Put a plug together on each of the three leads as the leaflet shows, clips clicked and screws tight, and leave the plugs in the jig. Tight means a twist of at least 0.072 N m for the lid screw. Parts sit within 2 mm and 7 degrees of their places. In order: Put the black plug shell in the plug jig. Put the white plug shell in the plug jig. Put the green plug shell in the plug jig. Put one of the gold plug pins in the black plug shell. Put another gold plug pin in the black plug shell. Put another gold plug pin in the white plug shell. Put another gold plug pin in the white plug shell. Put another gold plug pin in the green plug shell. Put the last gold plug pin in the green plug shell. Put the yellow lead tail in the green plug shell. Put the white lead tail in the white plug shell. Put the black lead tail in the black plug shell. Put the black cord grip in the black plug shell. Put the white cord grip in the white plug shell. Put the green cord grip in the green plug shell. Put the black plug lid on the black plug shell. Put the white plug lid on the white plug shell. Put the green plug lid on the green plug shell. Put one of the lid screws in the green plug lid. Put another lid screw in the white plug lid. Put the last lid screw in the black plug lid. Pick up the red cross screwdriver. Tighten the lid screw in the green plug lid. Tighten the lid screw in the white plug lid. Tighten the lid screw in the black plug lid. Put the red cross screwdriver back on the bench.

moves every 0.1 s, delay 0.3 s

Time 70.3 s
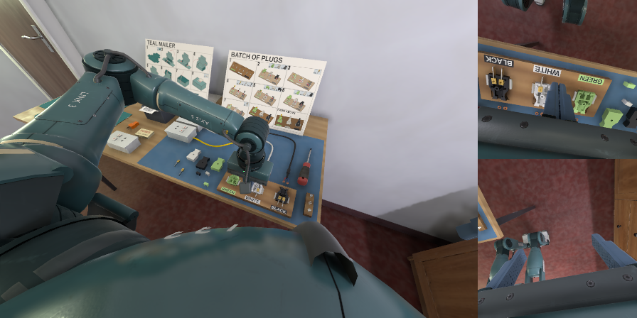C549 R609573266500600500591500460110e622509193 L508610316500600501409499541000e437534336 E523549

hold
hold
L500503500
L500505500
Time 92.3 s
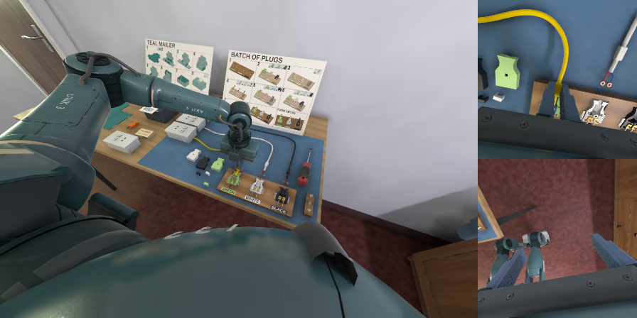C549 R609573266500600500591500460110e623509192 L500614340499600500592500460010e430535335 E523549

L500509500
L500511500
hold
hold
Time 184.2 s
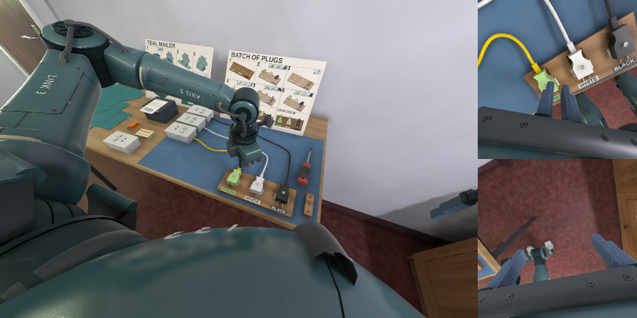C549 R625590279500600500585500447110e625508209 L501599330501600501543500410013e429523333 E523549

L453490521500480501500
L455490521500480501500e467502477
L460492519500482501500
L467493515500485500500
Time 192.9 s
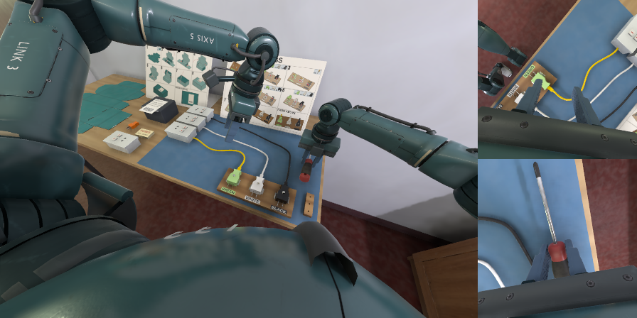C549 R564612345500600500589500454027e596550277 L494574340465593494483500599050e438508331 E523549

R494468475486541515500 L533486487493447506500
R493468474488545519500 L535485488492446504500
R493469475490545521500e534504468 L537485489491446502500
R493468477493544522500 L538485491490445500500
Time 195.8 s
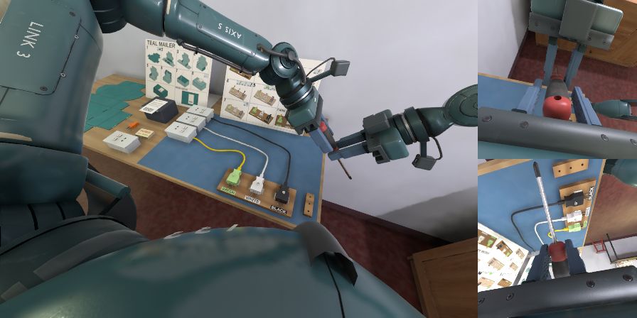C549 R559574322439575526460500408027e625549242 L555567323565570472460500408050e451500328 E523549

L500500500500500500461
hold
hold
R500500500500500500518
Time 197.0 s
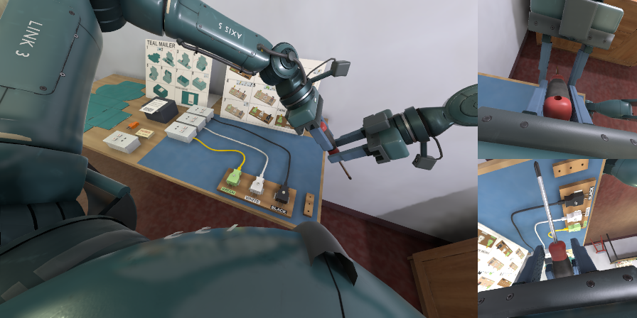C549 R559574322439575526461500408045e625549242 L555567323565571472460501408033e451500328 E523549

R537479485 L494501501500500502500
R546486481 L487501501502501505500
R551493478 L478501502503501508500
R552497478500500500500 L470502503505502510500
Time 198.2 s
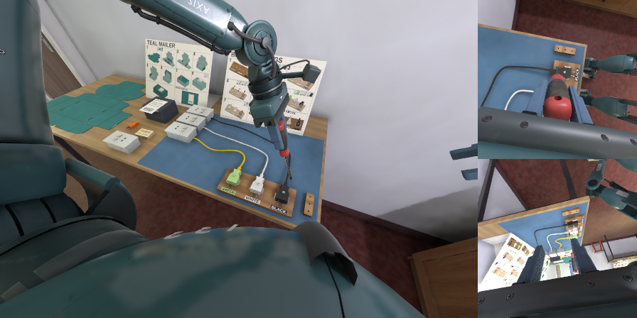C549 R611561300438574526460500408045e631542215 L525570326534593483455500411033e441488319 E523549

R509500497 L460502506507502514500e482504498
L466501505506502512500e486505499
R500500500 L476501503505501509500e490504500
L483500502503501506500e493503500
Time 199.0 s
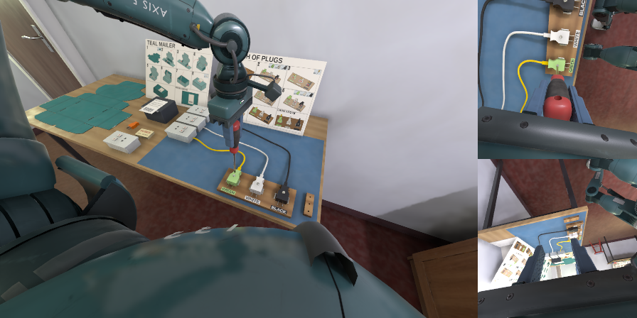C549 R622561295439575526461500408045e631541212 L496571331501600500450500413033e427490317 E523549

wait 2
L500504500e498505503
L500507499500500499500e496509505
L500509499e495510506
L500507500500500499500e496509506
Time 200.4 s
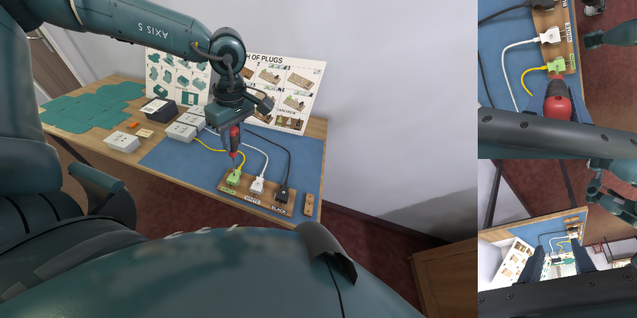C549 R622561295439575526460500408045e631541212 L496576331501600499420500441033e423500323 E523549

L500502501500557500500e499509504
L500502501500556500500
L500502500501556499500
L499502500501557499500e498506502
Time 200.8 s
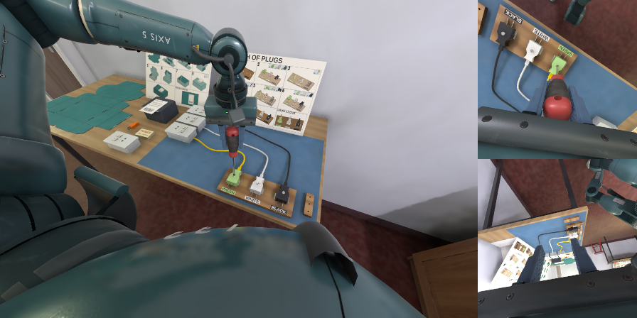C549 R622561295439575526460500408045e631541212 L496576330500600498402500519033e422505325 E523549

L500502500500557499500
L500502500500557500500
L500502500500556500500
L500502500500557499500e498507502
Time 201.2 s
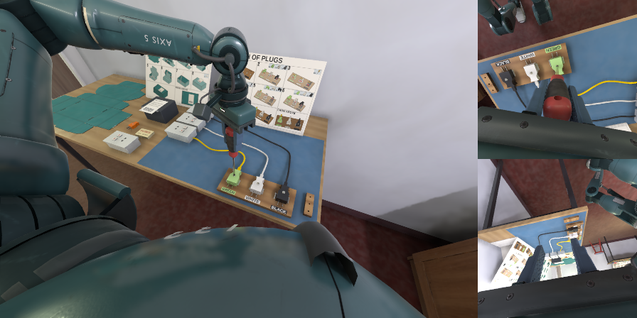C549 R622561295439575526460500408045e631541212 L496576331499600499447500585033e422508327 E523549

L500502500500556499500
L500502500500556499500
L500502500500557500500
L500502500500556500500e498506501
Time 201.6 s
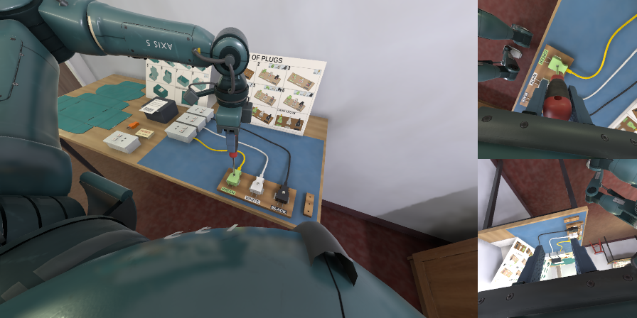C549 R622561295439575526460500408045e631541212 L496576331498600500525500597033e422511328 E523549

L500502500500557500500
L500502500500556500500
L500502500500556500500e497506501
L500502500500556500500
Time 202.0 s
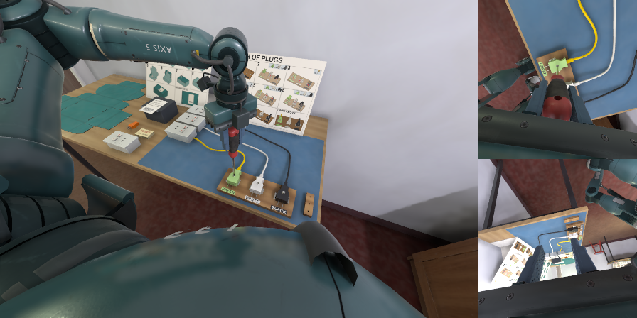C549 R622561295439575526460500408045e631541212 L496576331499600502588500548033e421514329 E523549

L500502500500556500500
L500502500500552500500e498506501
L500502500500534500500
hold
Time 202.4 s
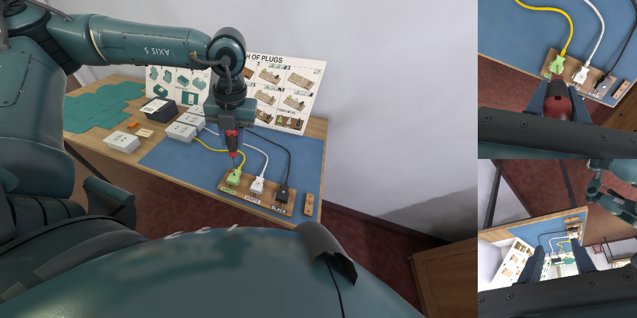C549 R622561295439575526460500408045e631541212 L496576331501600502595500469033e420517329 E523549

hold
L500502500500501500500
hold
hold
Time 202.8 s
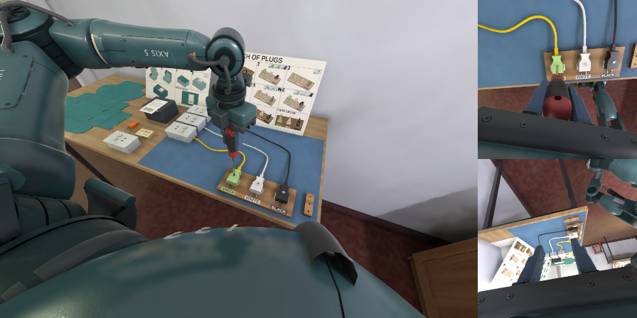C549 R622561295439575526460500408045e631541212 L496576331501600502575500434033e420518329 E523549

L500501500500494500500
L501500500500488501500
L501498500500481501500
L500497500500474500500
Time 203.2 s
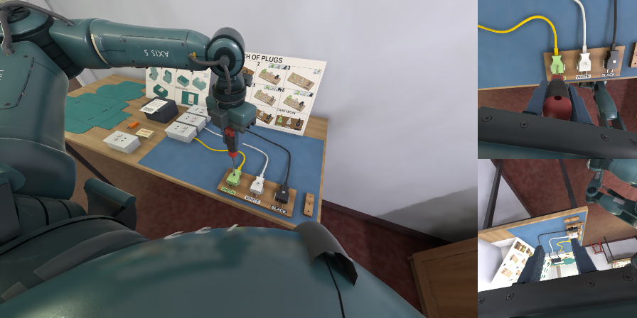C549 R622561295439575526460500408045e631541212 L496576331501600502575500434033e420518329 E523549

L500497500500462500500e501494499
L500499500499450500500
L500500500499444500500e502491498
L500500500500443500500
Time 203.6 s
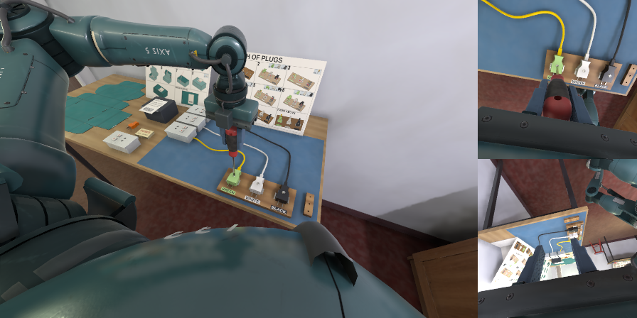C549 R622561295439575526460500408045e631541212 L496575331500600502593501463033e420517329 E523549

L500499500500443500500
L500500500500442500500e501493498
L500500500500443500500
L500500500500443500500
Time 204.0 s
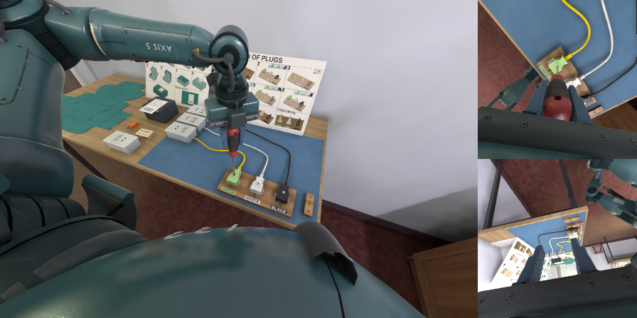C549 R622561295439575526460500408045e631541212 L496575331499600501591501541033e421514329 E523549

L500500500500444500500e501493498
L500500500500444500500
L500499500500444500500e500490496
L500500499500443500500
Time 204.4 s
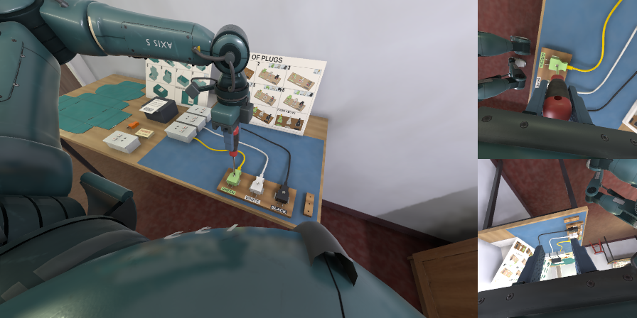C549 R622561295439575526460500408045e631541212 L496575331498600500529501596033e422512328 E523549

L500499500500443500500
L500500500499443500500e500491496
L500500500500443500500
L500500499500443500500
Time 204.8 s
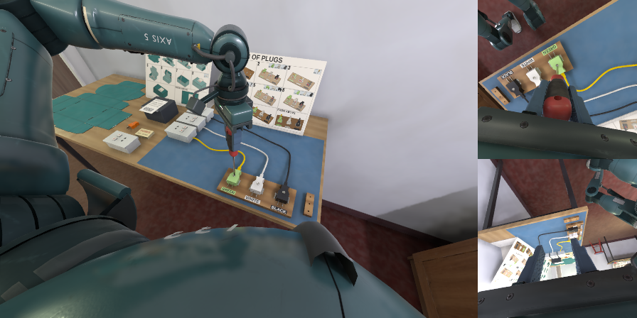C549 R622561295439575526460500408045e631541212 L496575331499600499449500586033e422508327 E523549

L500499500500443500500
L500499500499443500500e501489495
L500500500499442500500
L500500499500442500500
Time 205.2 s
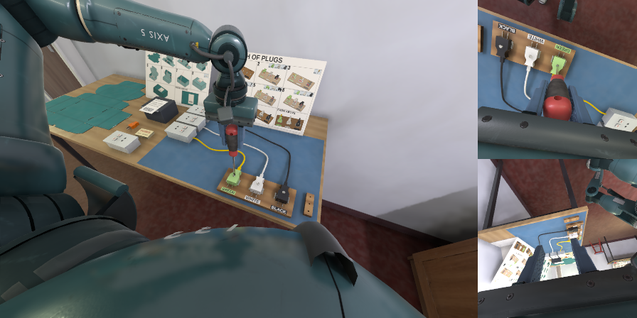C549 R622561295439575526460500408045e631541212 L496575331500600498402501520033e422505325 E523549

L500502500500443500500e504488494
L500504500499447500500
L500503500500466500500
L500502500500491500500
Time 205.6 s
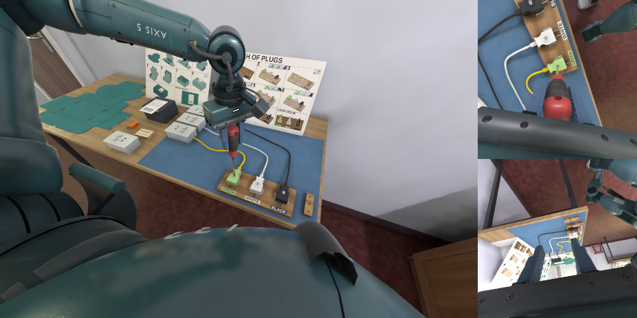C549 R622561295439575526460500408045e631541212 L496575331502600499420501440033e423501323 E523549

L500502501500521500500
L500502501500543500500
L500502501500555500500
L500502500501557500500e498510505
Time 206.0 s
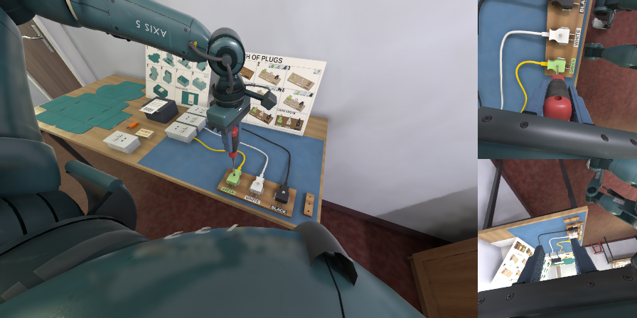C549 R622561295439575526460500408045e631541212 L496576331502600500446501416033e424497322 E523549

L500502500501556499500
L500502501501557499500
L500502501500557499500
L500502501501557499500e499507503
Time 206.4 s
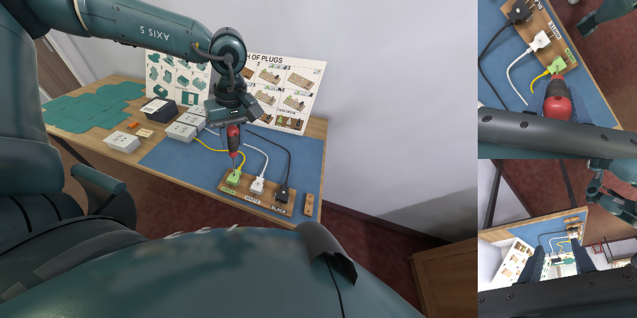C549 R622561295439575526460500408045e631541212 L496576331501600498403500477033e423502324 E523549

L500502501501557499500
L500502501501557499500
L500502501500557499500
L500502501500557499500
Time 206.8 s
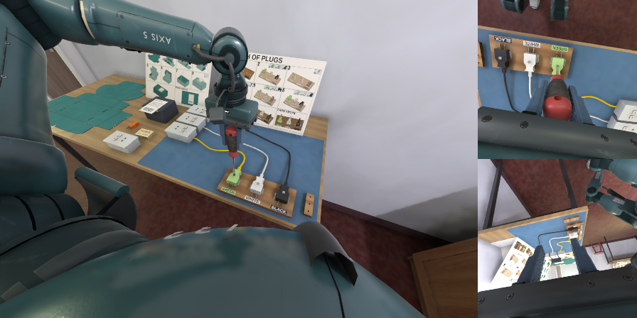C549 R622561295439575526460500408045e631541212 L496576331499600498417500556033e423506326 E523549

L501502500501556499500e500508503
L501502500501557499500
L501502501500557499500e499506502
L500502501500557499500
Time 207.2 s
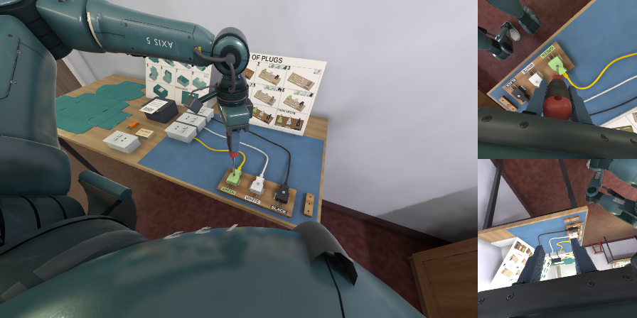C549 R622561295439575526460500408045e631541212 L496576331498600499484501599033e422510327 E523549

L500502500500557499500
L500502500500556499500
L500502500500557499500e497507501
L500502500500557499500
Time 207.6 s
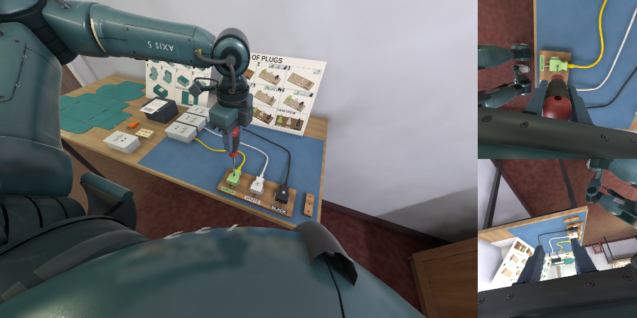C549 R622561295439575526460500408045e631541212 L496576331498600501561501579033e422512328 E523549

L501502500500556500500
L501502501500557500500e497506501
L500502501500558499500
L500502501500553499500
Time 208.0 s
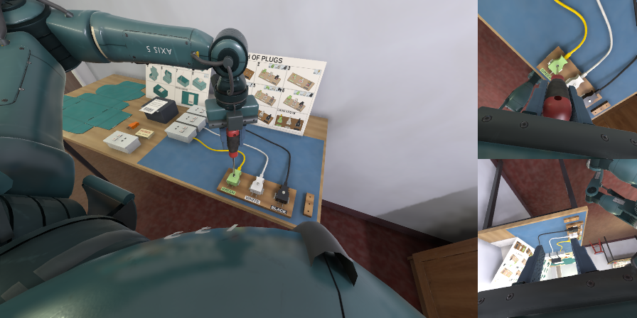C549 R622561295439575526460500408045e631541212 L496576331499600502600501510033e421515329 E523549

L500502500500534500500
L500502500500513500500
hold
hold
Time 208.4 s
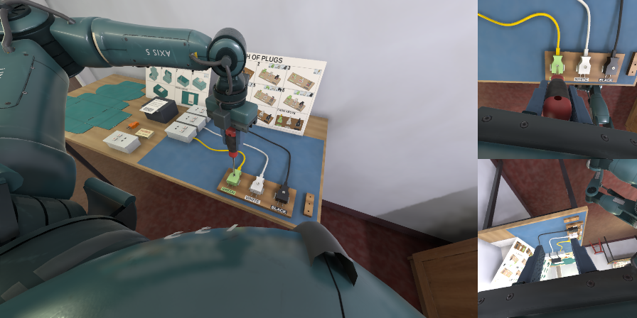C549 R622561295439575526460500408045e631541212 L496576331501600502578501438033e420518329 E523549

L500501501500495500500
L500499501499489500500
L500498501499482500500
L500497500500474500500e500495499
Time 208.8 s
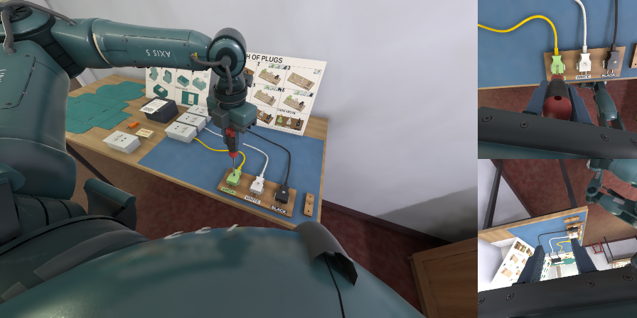C549 R622561295439575526460500408045e631541212 L496576331501600502576501435033e420518329 E523549

L500498499500462500500
L500499500500450500500e501491498
L499500500500444500500
L500499500500443500500
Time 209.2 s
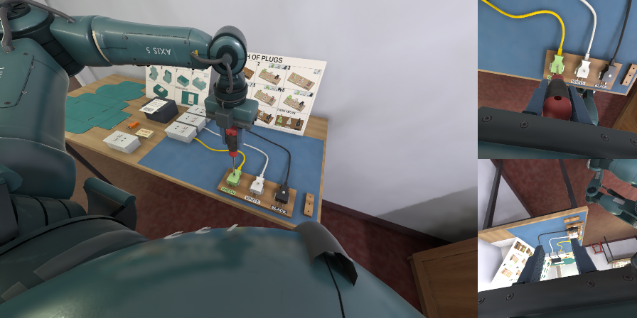C549 R622561295439575526460500408045e631541212 L496575331500600502593500462033e421517329 E523549

L500500500500443500500e502493498
L500500500500443500500
L500500499499443500500
L500500500499443500500e501493498
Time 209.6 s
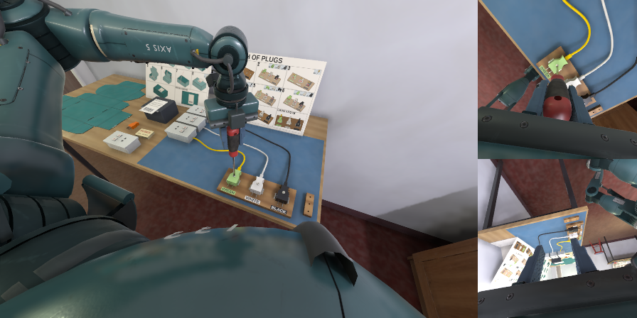C549 R622561295439575526460500408045e631541212 L496575331499600501591500541033e421515329 E523549

L500500500500443500500
L500499499500443500500e500490496
L500499499500443500500
L500500500500443500500
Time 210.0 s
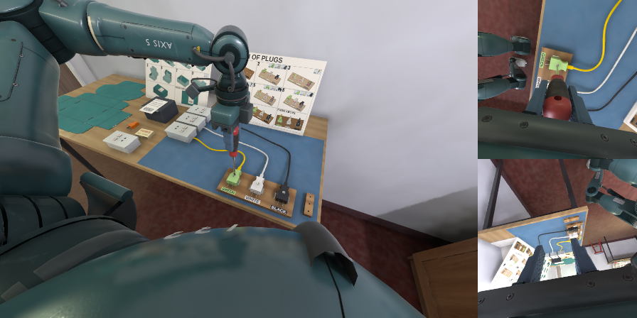C549 R622561295439575526460500408045e631541212 L496575331499600500530501595033e422512328 E523549

L500500500500443500500e501492497
L500500500500443500500
L500500500500443500500
L500500500499443500500e501489495
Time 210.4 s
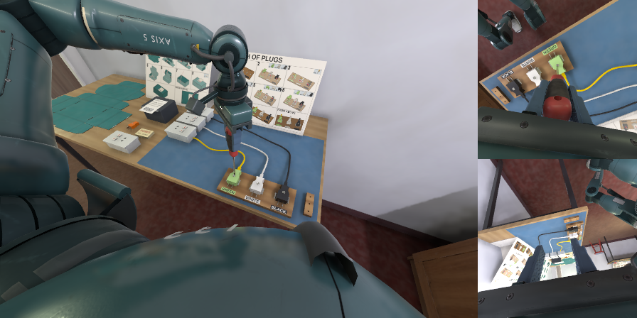C549 R622561295439575526460500408045e631541212 L496575331499600499449501586033e422508326 E523549

L500500500499444500500
L500499500500443500500
L500500499500443500500
L500500500499443500500e504487494
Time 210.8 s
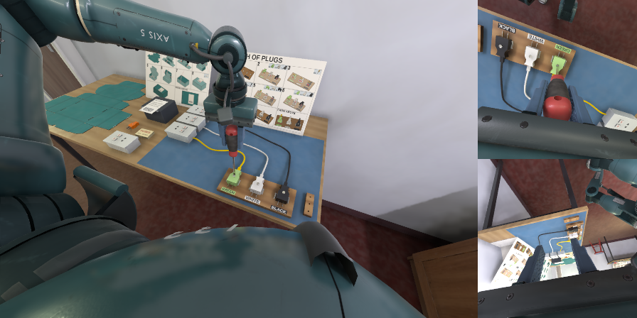C549 R622561295439575526460500408045e631541212 L496575331501600498402501519033e422504325 E523549

L501502500499443500500
L500503500500446501500
L500503500500466500500
L500502501500491500500
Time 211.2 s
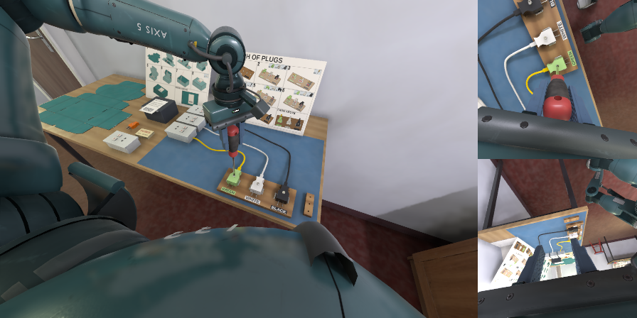C549 R622561295439575526460500408045e631541212 L496576331502600499420501441033e423500323 E523549

L500502500500521500500
L500502500500544500500
L499502500500554500500
L499502501500556500500e497511505
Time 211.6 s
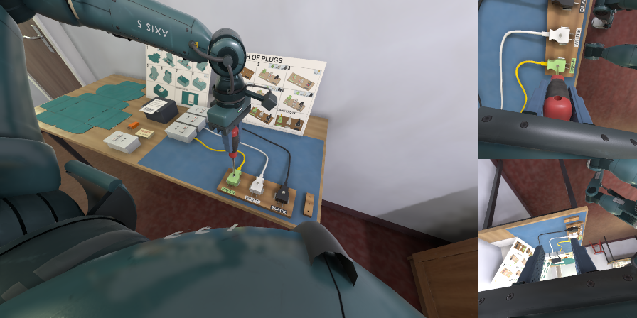C549 R622561295439575526460500408045e631541212 L496576331501600500446501416033e424497321 E523549

L500502501501556500500
L500502500501557500500
L500502501501557499500
L499502501500557499500e497508503
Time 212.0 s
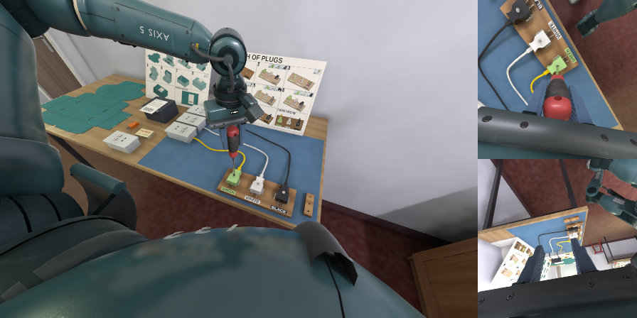C549 R622561295439575526460500408045e631541212 L496576331501600499403500477033e423501324 E523549

L500502501500557499500
L500502501501557499500
L500502501501556499500
L500502501500557499500
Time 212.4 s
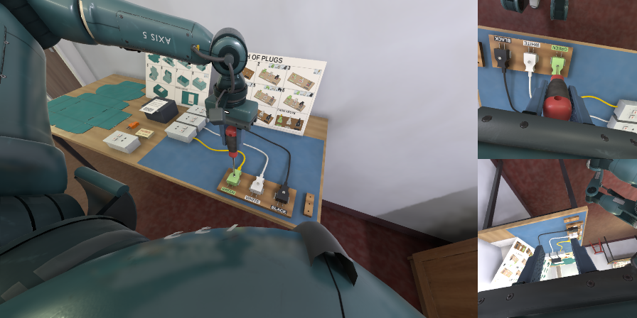C549 R622561295439575526460500408045e631541212 L496576331499600498417501556033e423505325 E523549

L500502501500557499500e499506502
L500502501500557499500
L501502500501557499500
L501502500501558499500
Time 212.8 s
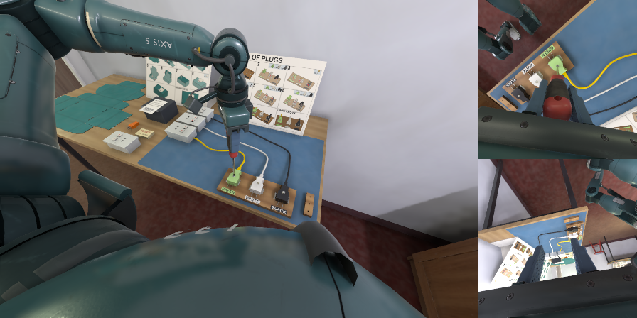C549 R622561295439575526460500408045e631541212 L496576331498600499484501599033e422509327 E523549

L501502501500557499500e498508502
L500502501500557499500
L500502500500557499500
L500502500500556499500e498506501
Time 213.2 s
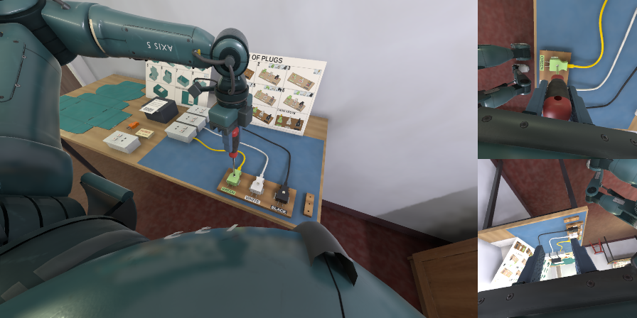C549 R622561295439575526460500408045e631541212 L496576331498600501561500579033e422512328 E523549

L501502501500557500500
L501502501500557500500
L500502501500557499500
L500502500500553499500e496505500
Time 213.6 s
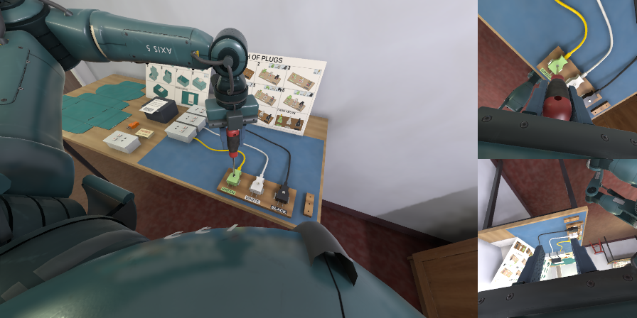C549 R622561295439575526460500408045e631541212 L496576331499600502600501509033e421515329 E523549

L500502500500534500500
hold
L500502500500503500500
hold
